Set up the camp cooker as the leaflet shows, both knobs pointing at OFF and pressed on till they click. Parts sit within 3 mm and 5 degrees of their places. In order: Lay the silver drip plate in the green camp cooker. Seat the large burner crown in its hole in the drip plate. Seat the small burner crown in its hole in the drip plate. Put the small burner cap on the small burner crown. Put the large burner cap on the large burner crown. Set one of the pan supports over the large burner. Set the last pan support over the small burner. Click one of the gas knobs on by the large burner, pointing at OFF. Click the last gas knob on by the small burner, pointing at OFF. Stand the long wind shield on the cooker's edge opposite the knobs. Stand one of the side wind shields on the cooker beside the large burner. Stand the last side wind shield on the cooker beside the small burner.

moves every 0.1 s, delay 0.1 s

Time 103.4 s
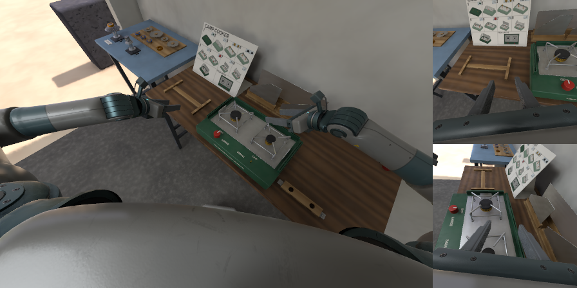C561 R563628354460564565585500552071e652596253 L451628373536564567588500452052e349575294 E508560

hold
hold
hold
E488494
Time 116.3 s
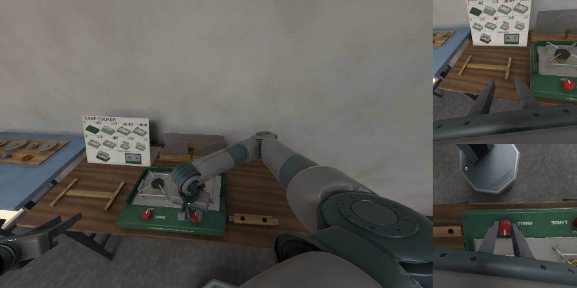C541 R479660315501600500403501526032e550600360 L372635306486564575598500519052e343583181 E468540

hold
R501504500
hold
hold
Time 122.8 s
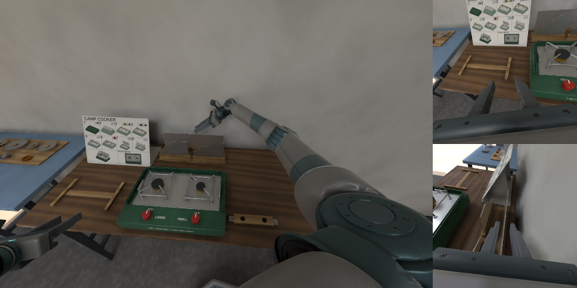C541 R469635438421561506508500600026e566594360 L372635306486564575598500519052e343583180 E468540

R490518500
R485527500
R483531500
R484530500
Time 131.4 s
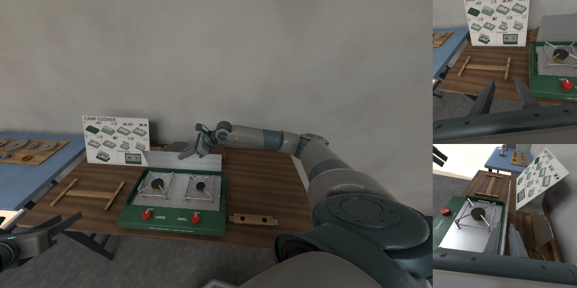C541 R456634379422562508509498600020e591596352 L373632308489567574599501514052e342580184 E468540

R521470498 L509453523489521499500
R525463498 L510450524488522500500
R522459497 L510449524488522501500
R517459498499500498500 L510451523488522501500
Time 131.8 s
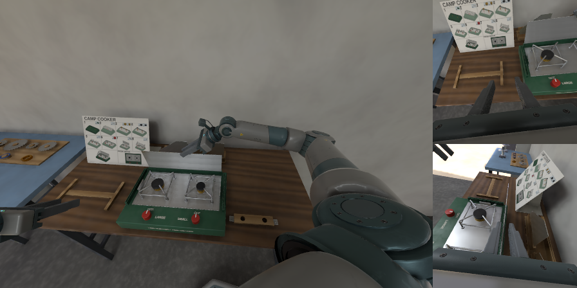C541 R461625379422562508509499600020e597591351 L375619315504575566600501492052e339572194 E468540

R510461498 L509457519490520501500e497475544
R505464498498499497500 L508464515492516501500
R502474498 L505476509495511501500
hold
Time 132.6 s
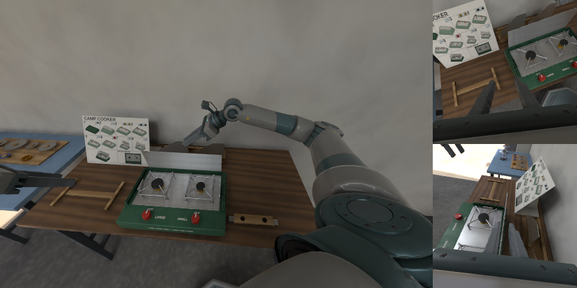C541 R464611378423564506508500600020e597584353 L377604322517583553595500469052e339564207 E468540

hold
B500502495
B501505485
B502509473
B503512463
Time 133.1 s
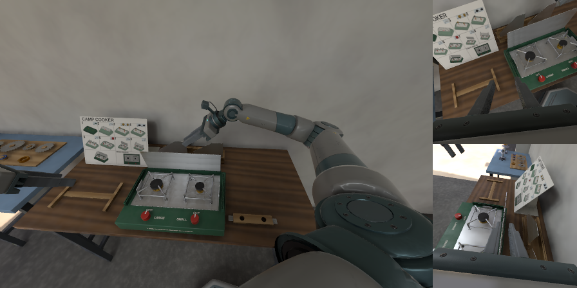C541 R464611378423564506508500600020e598585351 L377604322517583553595500469052e338564209 E468540

B504515453
B505518444
B506520436
B506522430
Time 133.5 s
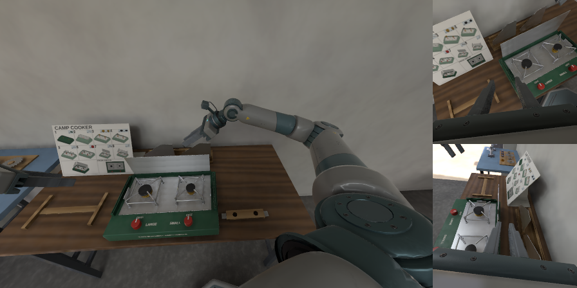C541 R464611378423564506508500600020e599585350 L377604322517583553595500469052e337564211 E468540

B507523425
B507525422
B508525420
B507525420
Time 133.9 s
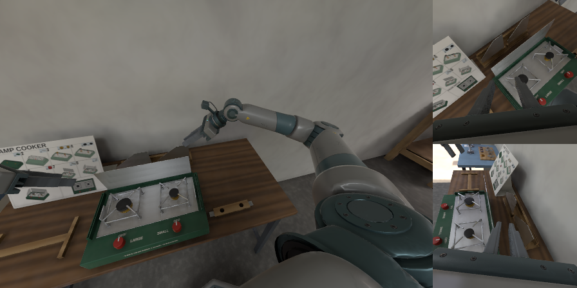C541 R464611378423564506508500600020e600585349 L377604322517583553595500469052e337564212 E468540

B507524421
B507524424
B507522429
B506520435
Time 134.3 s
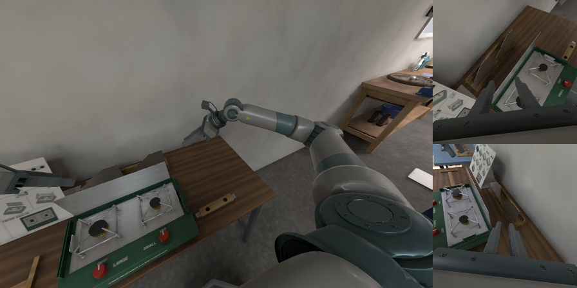C541 R464611378423564506508500600020e599585350 L377604322517583553595500469052e337564211 E468540

B505518443
B504516451
B503512461
B502509471
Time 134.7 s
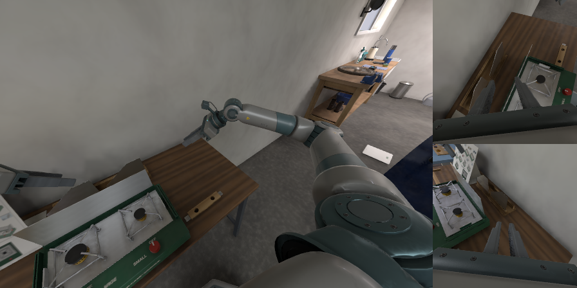C541 R465611378423564506508500600020e597585353 L378604322517583553595500469052e339564208 E468540

B501505483
B500502493
hold
hold
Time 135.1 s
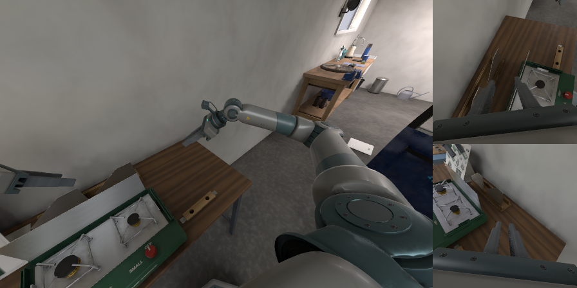C541 R465611378423564506508500600020e597585353 L378604322517583553595500469052e339564207 E468540

hold
hold
E503500
E519502
E549505
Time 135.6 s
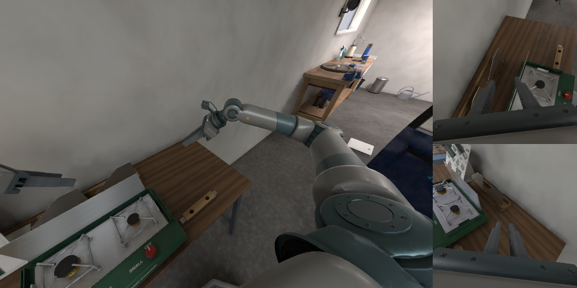C541 R465611378423564506509500600020e598585352 L378604323518583553595500468052e339564208 E469540

E583509
E614512
E632514
E637514
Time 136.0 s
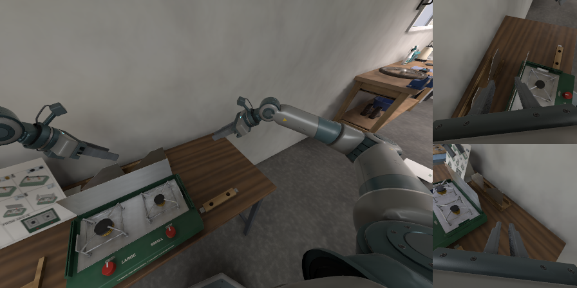C544 R531610379433564538549500587020e641583300 L429603365538583541573500432052e345563277 E493543

E626513
E601511
E565507
hold
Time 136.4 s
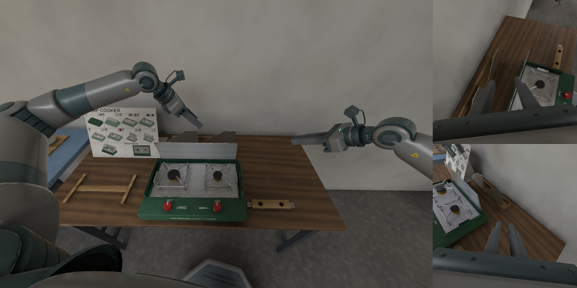C546 R593609351455564563582500558020e658582233 L495602382552583521537500407052e381562338 E519545

hold
hold
hold
hold
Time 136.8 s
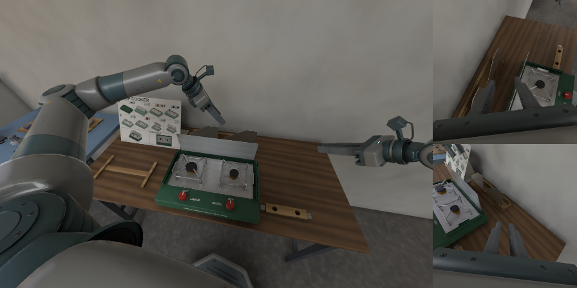C547 R602609344460564566586500551020e658582221 L506601382553583517530500405052e390562347 E523546

hold
L508503503500503501496
L518508508499506503489
L531514516499510506500
L542519522499513508495
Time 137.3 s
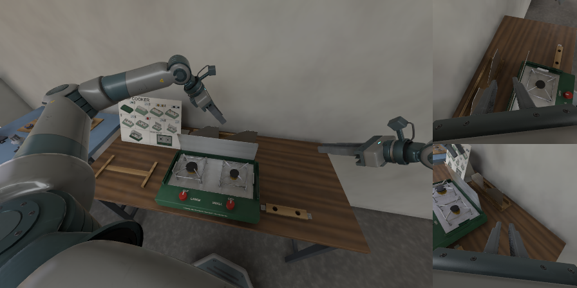C547 R602609344460564566586500551020e658582221 L509603384553584514526500403041e396562350 E523546

L549522526499515509500
L552524527499516509495
L553525527499517509500
L553525528500517509497
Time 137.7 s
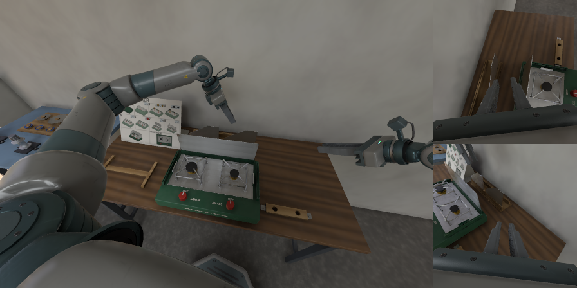C547 R602609344460564566586500551020e658582221 L526611393545589504508500400031e417564358 E523546

L553525528501517510500
L553526529501517510500
L550528527501516509500
L545531524501514508500
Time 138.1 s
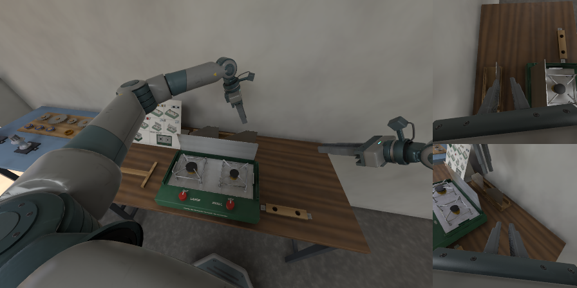C547 R602609343460564566586500551020e658582221 L543619402535593495489499401028e445564362 E523546

L533532516502510506500
L520530508502505503497
L508521503502502501497
L501512501
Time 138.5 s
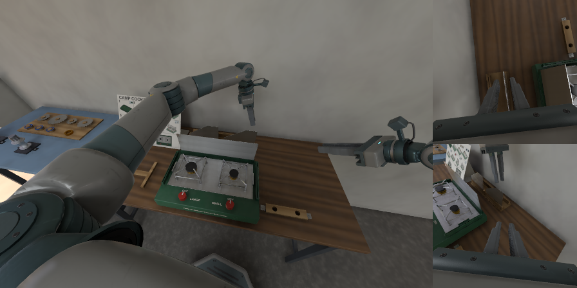C547 R602609343460564566586501551020e657582221 L551628405530595493481499402025e460567361 E523546

hold
hold
hold
hold
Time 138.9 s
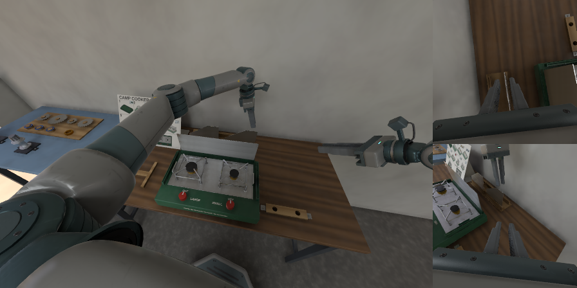C547 R602609343460564566586500551020e658582221 L552630406530595494480500402025e461568360 E523546

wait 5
L498499499
hold
hold
L500507498
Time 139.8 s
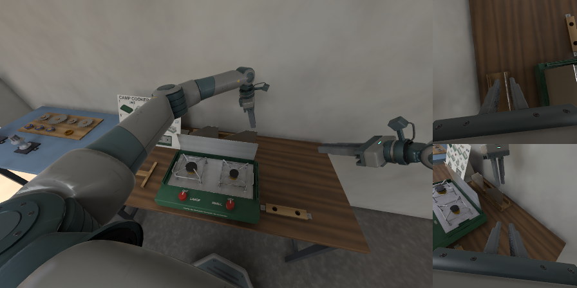C547 R602609343460564566586500551020e658582221 L551630406530595494481500402025e461568360 E523546

L502516497
L503525497
L504530498
L504532498
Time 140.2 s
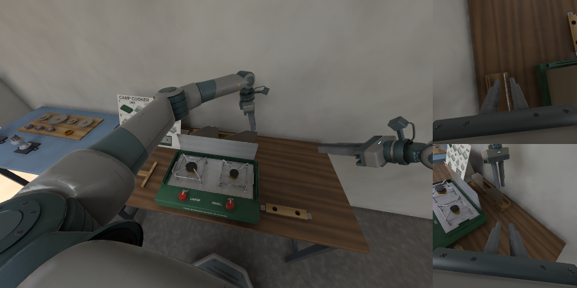C547 R602609343460564566586500551020e658582221 L553636405530595494481500402025e462571360 E523546

L504531498
L504528498
L503524498
L501516498
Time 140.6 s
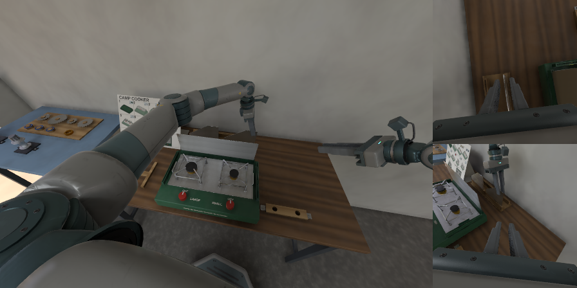C547 R602609343460564566586500551020e658582221 L554647405530595494480500402025e465576359 E523546

hold
hold
L499500499500500500475
hold
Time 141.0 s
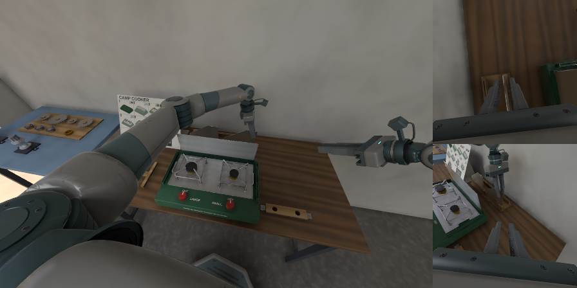C547 R602609343460564566586500551020e658582221 L554648405530595494481500402010e465577358 E523546

hold
hold
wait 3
L498487499
L498475499
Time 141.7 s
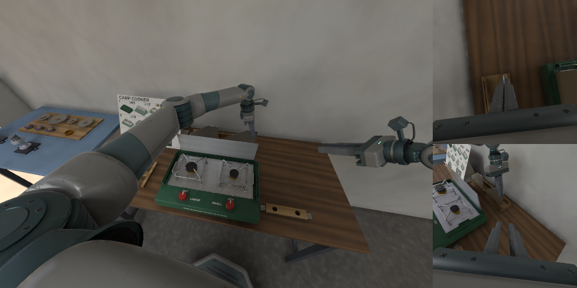C547 R602609343460564566586501551020e658582221 L555648405530595494480500402001e465577358 E523546

L498461499
L498452499
L499441499500499500500
L499433499500497500500
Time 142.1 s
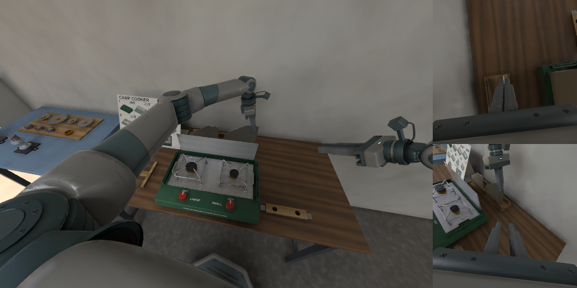C547 R602609343460564566586500551020e658582221 L555635405530595494481500402001e464570360 E523546

L499427500500495500500
L498425499500494501500
L498424499500493501500
L497423499500493501500
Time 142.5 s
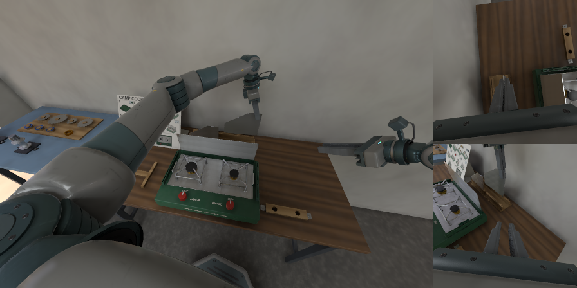C547 R602609343460564566586501551020e658582220 L555613405530595496487500401001e463558361 E523546

L493423498500491500500
L486425496500489500500
L472433493500485500500
L457443489500482501500
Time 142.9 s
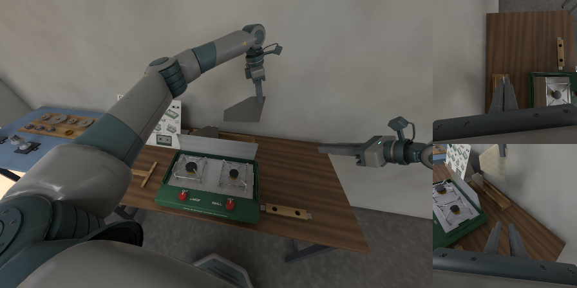C547 R602609343460564566586501551020e658582221 L552590404530595499498500400001e460545361 E523546

L443458486500478501500
L434472484499476501500
L428485482499475501500
L425493481499475501500e427497493
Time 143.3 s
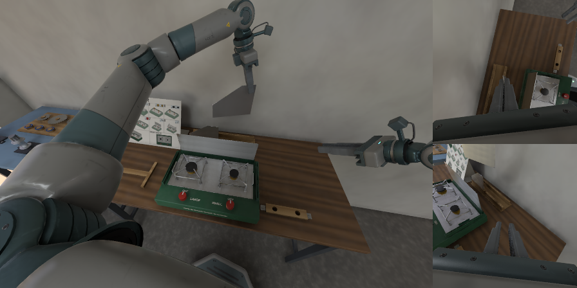C547 R602609343460564566586501551020e658582221 L534579400529596507523500403001e440540361 E523546

L424498480499476501500
L424499480499476501500
L424500480499476502500
L424500480498475502500
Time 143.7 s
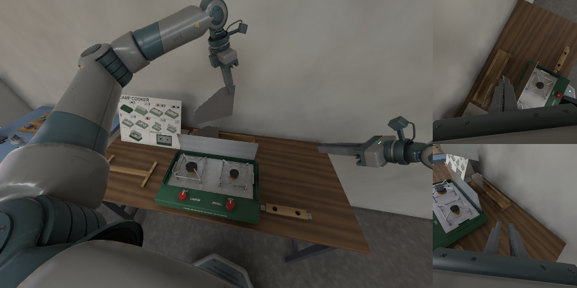C547 R602609343460564566586501551020e658582221 L511578395526596514547500412001e417540357 E523546

L423501480498475502500
L423501479498475501500
L424500479499475501500
L424500479499475501500
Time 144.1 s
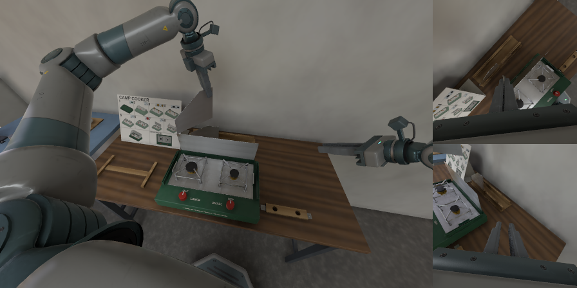C547 R602609343460564566586500551020e658582221 L487578390520596519569500428001e398541350 E523546

L424501479498475501500e446502467
L424503479498475501500
L426510480498475501500
L430519480498476501500
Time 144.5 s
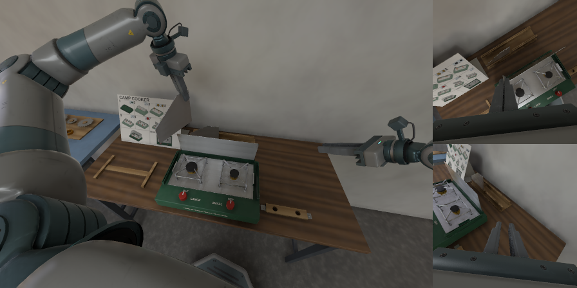C547 R602609344460564566586500551020e658582221 L464579384514596523586499449001e380543339 E523546

L439534483498477501500
L451548486498480501500
L468561490499484501500
L482568494499487501500
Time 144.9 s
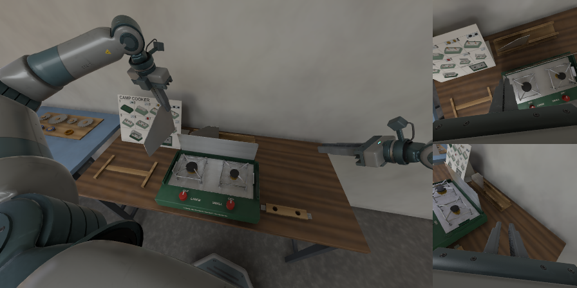C547 R602609344460564566586500551020e659582221 L448593380509597524595499470001e368549329 E523546

L492571496499490501500
L497570498499492501500
L499561498e498514500
L499548498500497500500e500510500
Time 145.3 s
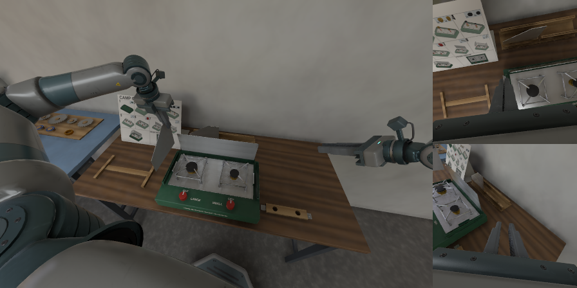C547 R602609344460564566586500551020e658582221 L446615380505597524598500479001e366555327 E523546

L499530497
L500515497500499500500
L500505498
hold
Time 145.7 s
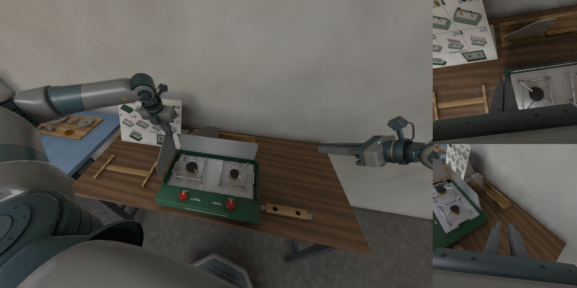C547 R602609344460564566586500551020e658582221 L445622379505597524598500480001e365557326 E523546

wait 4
L501498498
hold
hold
L501499499
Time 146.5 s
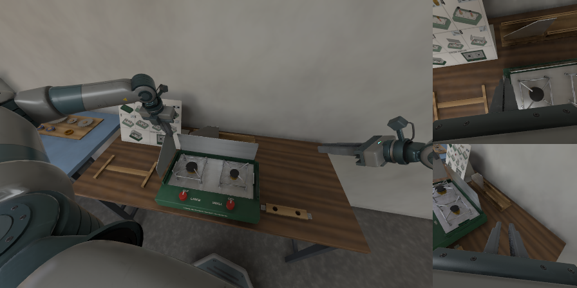C547 R602609344460564566586500551020e658582221 L446622379505597524598500480001e365557326 E523546

hold
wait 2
L501505498
L501511498
L501514497
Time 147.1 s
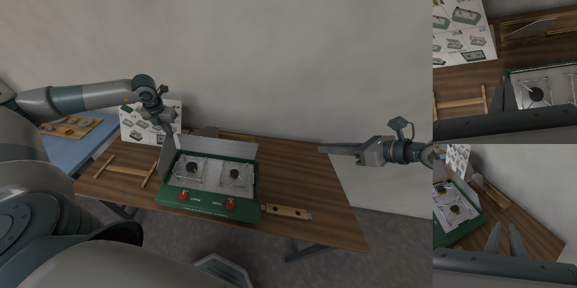C547 R602609344460564566586500551020e658582221 L446624379505597524598500480001e366557327 E523546

L501513498
L501510499
L500508501
L500505503
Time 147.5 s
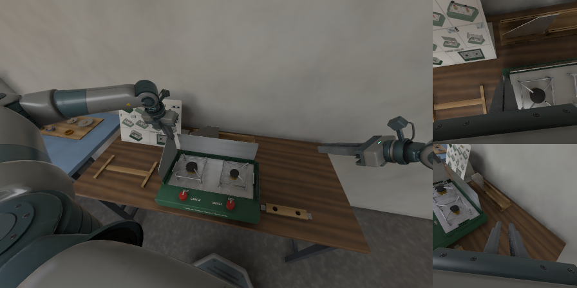C547 R602609344460564566586500551020e658582221 L446628379505597524598500480001e366558327 E523546

L501503505
hold
L501500501502500500500
L500501497503500499500
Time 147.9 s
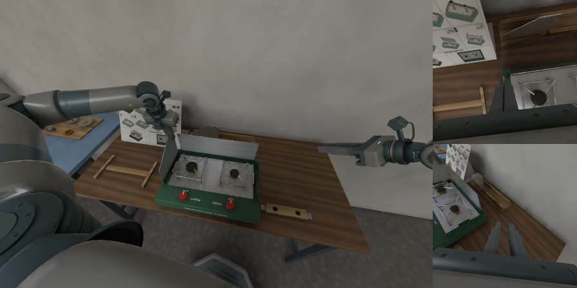C547 R602609344460564566586500551020e658582221 L446629381505597524598500480001e367559328 E523546

L499501495504500499500
L499502495505500499500
L499501494505500499500
hold
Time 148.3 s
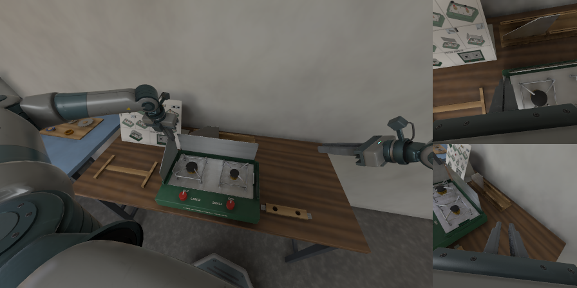C547 R602609344460564566586500551020e658582221 L446630380506596529598500480001e365559326 E523546

hold
hold
hold
L498501498
L496504498500500499500
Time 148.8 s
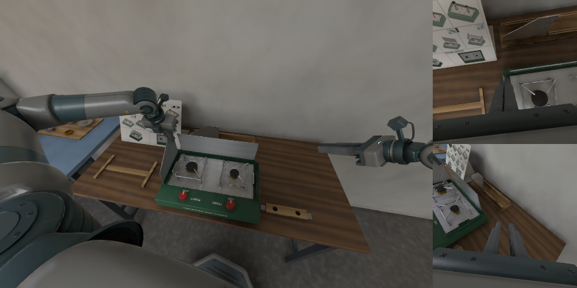C547 R602609344460564566586500551020e658582221 L446630379506595530598500481001e364559325 E523546

L496507497
L497508497
L498506498
hold
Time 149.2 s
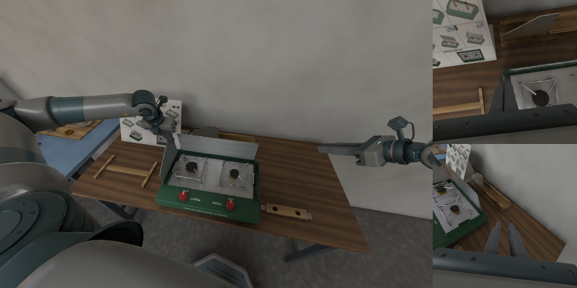C547 R602609344460564566586500551020e658582221 L445632379508595530598498480001e363560323 E523546

hold
hold
L498500499500500500519
hold
hold
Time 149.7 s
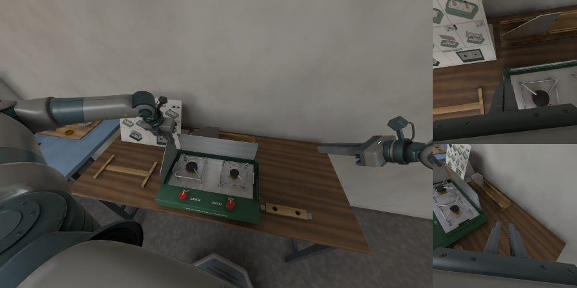C547 R602609344460564566586500551020e658582221 L445633379508595530598498480001e362560323 E523546

L499500499
hold
hold
L500499499500500501500
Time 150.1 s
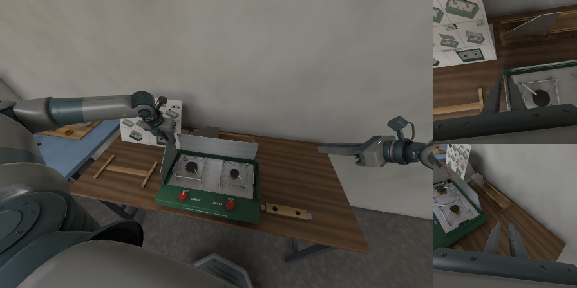C547 R602609344460564566586500551020e658582221 L445633379508595530598498481020e363560323 E523546

hold
L500497498
L500487497
L499475494
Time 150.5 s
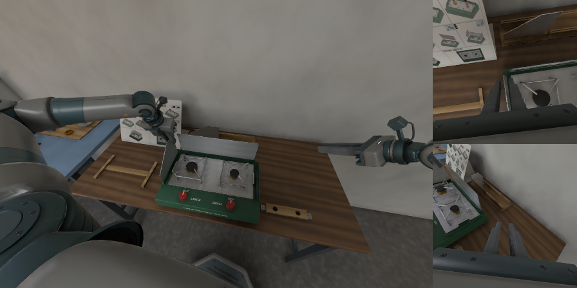C547 R602609344460564566586500551020e658582221 L445632378507595530598499481020e363560323 E523546

L499462492
L500454492500501500500
L503450495500504500500
L508449501499509500500
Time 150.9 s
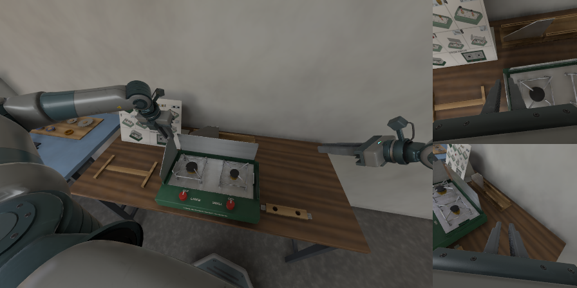C547 R602609344460564566586500551020e658582221 L445620377508595530598498480020e362557322 E523546

L515456509499514501500e512488514
L521465515498519501500e518488520
L525476520498522501500
L527484523498525501503
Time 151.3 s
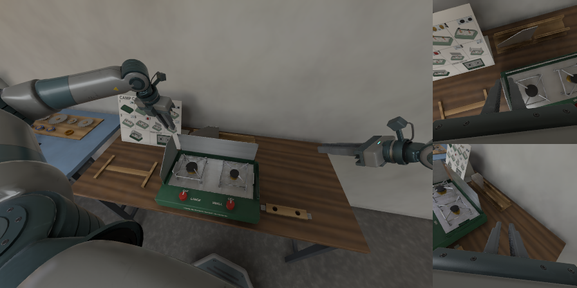C547 R602609344460564566586500551020e658582221 L450608381512596526593499463020e366553327 E523546

L527490523499525501500
L526494523499525501500
L527497522499525501500
L527499523499525502500
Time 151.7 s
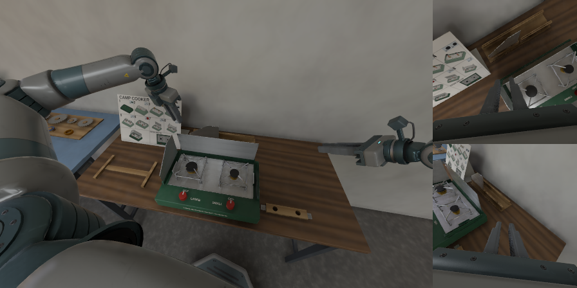C547 R602609344460564566586500551020e658582221 L459606388517596520579499439023e373552334 E523546

L528500523499526502500
L527500523499526502503
L526502522499525501500
L524505521499523501500
